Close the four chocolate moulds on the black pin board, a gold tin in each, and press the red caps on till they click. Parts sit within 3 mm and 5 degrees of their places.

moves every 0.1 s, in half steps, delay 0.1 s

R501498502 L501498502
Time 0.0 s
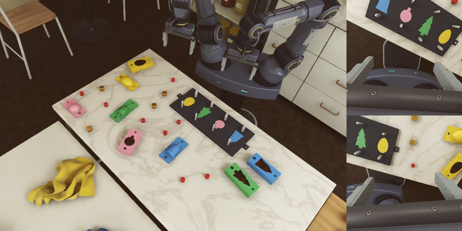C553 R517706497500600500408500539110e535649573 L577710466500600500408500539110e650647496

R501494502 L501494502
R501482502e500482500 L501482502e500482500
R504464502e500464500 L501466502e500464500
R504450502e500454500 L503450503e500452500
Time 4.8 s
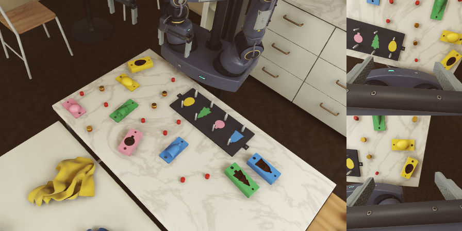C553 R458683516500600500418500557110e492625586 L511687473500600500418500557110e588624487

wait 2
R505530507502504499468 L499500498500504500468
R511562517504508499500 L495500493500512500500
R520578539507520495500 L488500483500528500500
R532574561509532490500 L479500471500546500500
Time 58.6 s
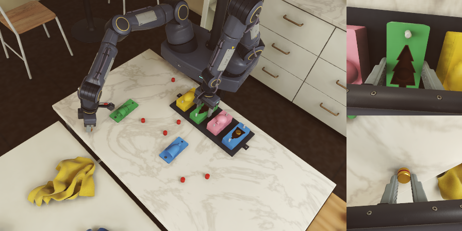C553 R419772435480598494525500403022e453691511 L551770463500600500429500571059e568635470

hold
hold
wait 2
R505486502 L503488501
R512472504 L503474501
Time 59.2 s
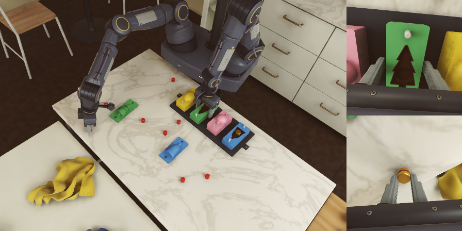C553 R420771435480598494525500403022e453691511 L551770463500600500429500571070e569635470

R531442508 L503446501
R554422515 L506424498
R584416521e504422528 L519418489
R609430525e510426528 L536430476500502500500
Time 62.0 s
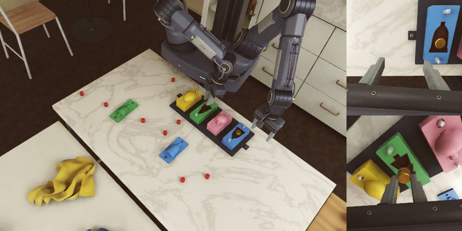C553 R553755465480598495525500403022e504658498 L606751420500600501436499577070e611631470

hold
R499502503
hold
hold
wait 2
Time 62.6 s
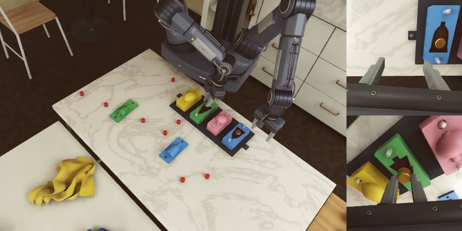C553 R553757465480598495525500403022e504658497 L606751420500600501436499577070e611631470

R498500505 L497498503
hold
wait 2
R499508503500498500500
R499518503
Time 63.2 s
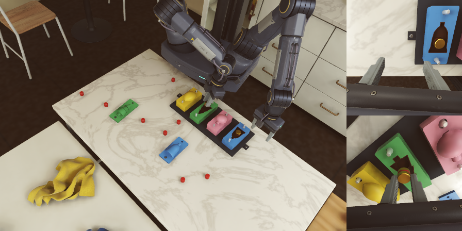C553 R553757465480598495525500403022e504659497 L606751420500600501436499577070e611631470

R499526504
R501526504
R499524503e502518489
R499520503e499516490
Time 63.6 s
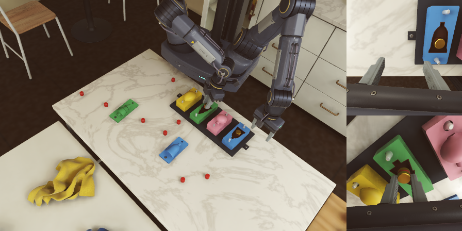C553 R553762465480598495526500404022e505662495 L606751420500600501436499577070e611631470

R499512503
R501506502500500500512
R501502502
hold
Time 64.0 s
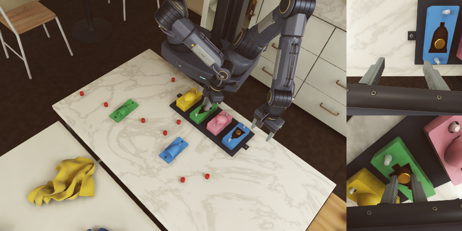C553 R552765465480598495526500403022e505663494 L606751420500600501436499577070e611631470

hold
hold
hold
R499500503
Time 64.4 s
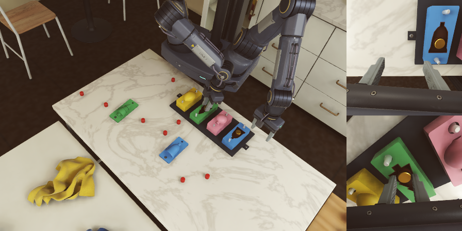C553 R553765465480598495526500403034e505663494 L606750420500600501436499577070e611631470

hold
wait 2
R499486503 L495490504499504498506
R497470503500502500540 L488484502499512498500
R491448503500506500540 L468484501501530497500
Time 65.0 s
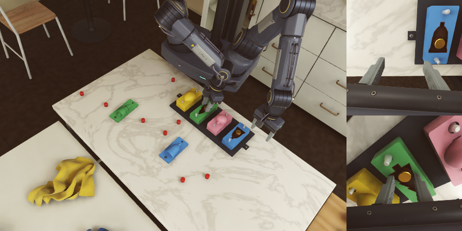C553 R552763465480598495526500403034e505661495 L605750420500600501437500578070e611631471

R477438502499516498540 L448488497504548494500
R452454502499536496540 L428494496503566490500
R422476502501558496540 L413496495502580489500
R398494500500576494529 L407498495502588489500
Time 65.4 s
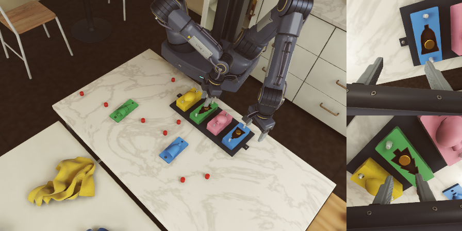C553 R545753465481598498508499400054e497655501 L594748419506600502471500596076e606632468

R386498501500586494500e423492534 L409498494502588487500
R377498501498592494500e419492542 L406498493498590488500
R378498503495592493500 L406498493496590489500
R377498501494594494500 L404498494494590489500
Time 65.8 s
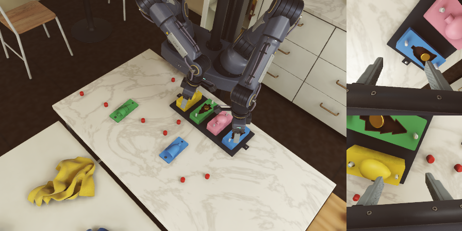C553 R522753465487599507449500414076e481653510 L575748417514599495534500594076e597634464

R375500502494594496500 L404498494492590490500
R377500501494590496500 L407498495491588493500
R375498502492592496500 L407498495489590493500
R377498501493592498500 L406498493488590496500
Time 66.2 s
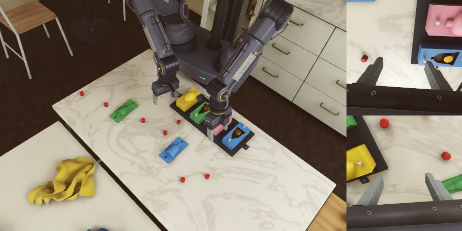C553 R496753465497600508406500465076e470650520 L555748416513597481584499554076e590636462

R381498500494590500500 L408498493487588498500
R385498499492588503500e468502530 L408500493487590500500
R394500502492580503500 L409500494488586502500
R407504501494570502500 L413502495488584502500
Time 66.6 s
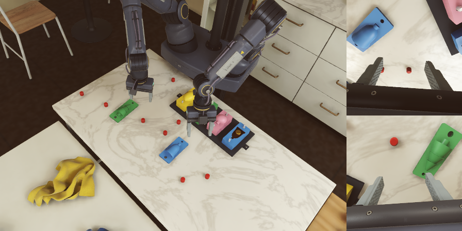C553 R472753464501600504404500529076e464650527 L535748414498595468600500492076e586638459

R428510500496554501500 L421508494489576504500
R451526500497538503500 L435524496491564505500
R471538502499524503500 L450540497494550506500
R485534501499512503500 L465552498495536504500
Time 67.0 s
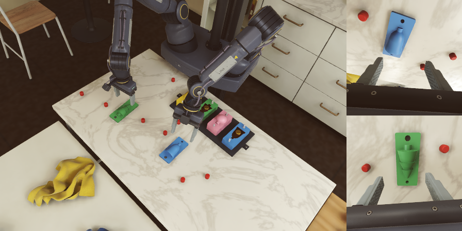C553 R458757465500600501420500561076e461652527 L520751413479592468583499445076e583644453

R494520500498504501500 L478552499497522503500
R501510502 L490538501499512503500
L498518501
L501506502
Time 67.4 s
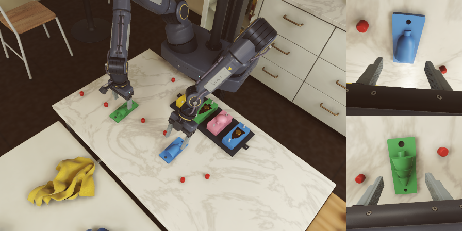C553 R456761464500600500423500563076e461654526 L515761412473591470574500433076e580648449

hold
R501498502
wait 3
L503498501
R503498501 L504498501
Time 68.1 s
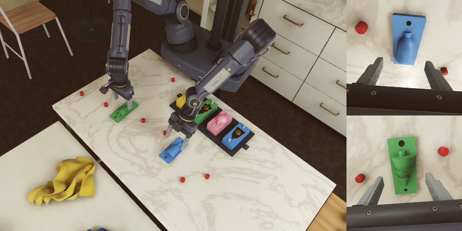C553 R456761464500600500422500563076e461654526 L515761412473591470574500433076e579648449

hold
hold
L501500502
hold
R501508502 L501506502
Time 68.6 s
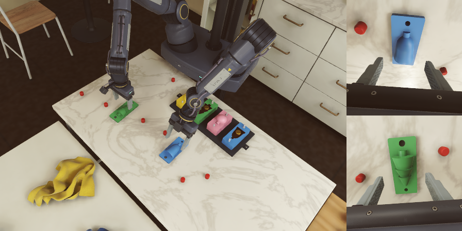C553 R457761464500600500422500563076e461654526 L516761412473591470574500433076e580648449

R501524502500502500500 L501520502
R501540502 L501536502e466516495
R500550500 L500548500e458522496
R501548502 L501546502e460522495
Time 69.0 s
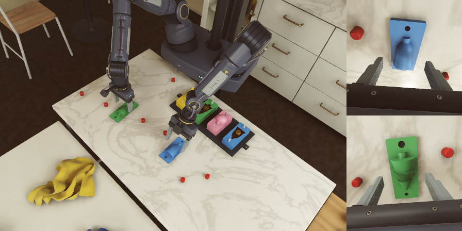C553 R457769464500600501423500564076e460657523 L516768412473591470574500433076e574651449

R501540502 L501538504e467520497
R501526502498500501460 L501522504500500500460e476512498
R501514502498500501460 L503512501500500500460
R501502502500500500460 L501502502500500500460
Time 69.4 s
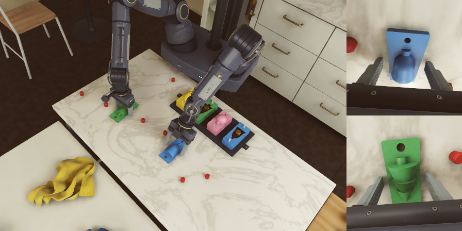C553 R456775464500600500423500564076e459661520 L516774412473591470574500433076e569653448

L501500502
R501498502500500500460 L501498502500500500460
R501500502498500501460 L503500501500500500460
R501500502498500501490 L503500501500500500490
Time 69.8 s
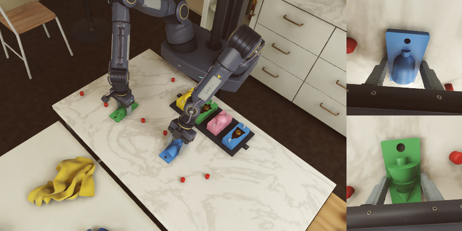C553 R456775464500600500423500564057e459661520 L516774412473591470574500433057e569654448

R501500502500500500490 L501500502500500500490
R501500502500500500490 L501500502500500500490
hold
hold
L506488504500496500500
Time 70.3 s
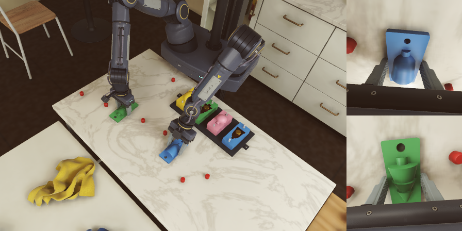C553 R456775464500600500423500564057e459661520 L516774412473591470574500433057e569654448

R503498501 L512470504500488500500
R506488500498496501500 L524440508500468500500
R515472501498488501500 L538418512500450500500
R534440501500470500500 L557416516498430501500
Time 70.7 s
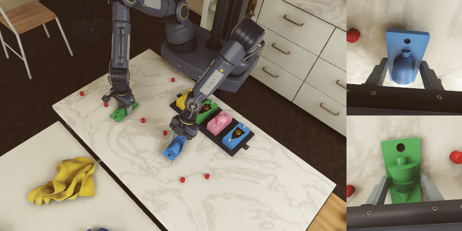C553 R458773464500600500421500561057e460659521 L520764413480591465586500450057e572645454

R556418501500450500500 L568432518499418498500
R575416501500432500500 L573460519499410498500
R589432500500418500500 L574484518500408500500
R597460499502410499500e515488501 L574496518500406500500
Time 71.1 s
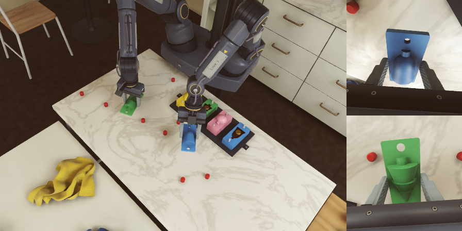C553 R471757464500600500402500521057e464650526 L534754417503591459600500508057e572637465

R600482500500408500500e510502488 L574498518500406500500
R600496500500410500500e511508477 L573498519499406498500
R602498500500408500500e515510471 L575498520499406498500
R600498500500410500500e516514467 L573500521502408499500
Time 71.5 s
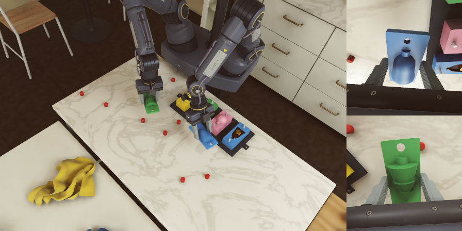C553 R492755464500600500410500457057e467651522 L549754420528591470573500568057e570637466

R602498500500410500500 L575500520502408499500
R600498500500410500500 L574498518500408500500
R600500500500408500500 L575498520499406498500
R600498500499410498500 L573498519500408500500
